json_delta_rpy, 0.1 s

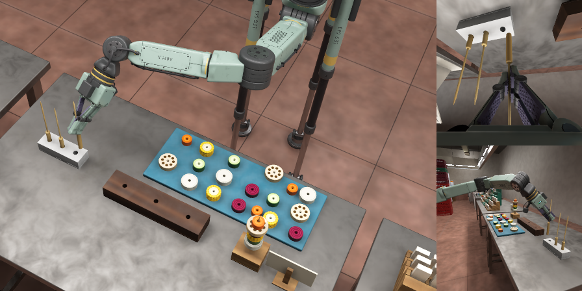R 756 -537 164, 62 -34 -71, 48 88 0, 2. Base. Camera 1695 -48 1457, -60 -6 -80, -20 98 8

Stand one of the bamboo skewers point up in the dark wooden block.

{"arm": {"position": {"x": 6.9, "y": 21.8, "z": 1.3}, "rotation": {"roll": 0.0, "pitch": 0.0, "yaw": 1.1}, "grip": 0.00}}
